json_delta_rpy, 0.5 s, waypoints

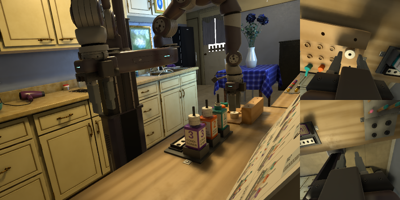R 285 -373 229, -1 1 -100, 1 -100 -1, 30. L 380 251 63, 0 0 -100, 1 -100 0, 47. Base. Camera 715 -634 347, -69 69 -23, 72 68 -11

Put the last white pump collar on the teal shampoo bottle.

{"right": {"position": {"x": 0.0, "y": -0.2, "z": -0.1}}, "left": {"position": {"x": -1.4, "y": -0.4, "z": -37.6}, "rotation": {"roll": 0.2, "pitch": -0.2, "yaw": 0.5}}}
